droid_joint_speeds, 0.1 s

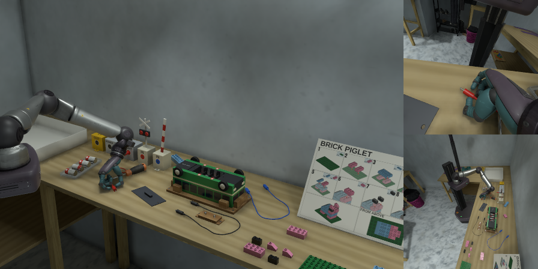R joints -62 91 -61 75 50 91 172, 436 133 1, 9 -39 -92, -97 -22 0, 11, tips 17 29 106, 18 65 108, 7 44 74, -10 40 66, -21 39 60. Torso joints 761. Base. Camera 80 -1593 943, 37 85 -37, 92 -40 0

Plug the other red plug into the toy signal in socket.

[0.00, 0.00, 0.00, 0.00, 0.00, 0.00, 0.00, 0.88, 0.000, 0.000, 0.000, 0.000, 0.000, 0.000, 0.000, 0.000, 0.000, 0.000, 0.000, 0.000, 0.000, 0.000, 0.000, 0.000, 0.000, 0.000, 0.00]
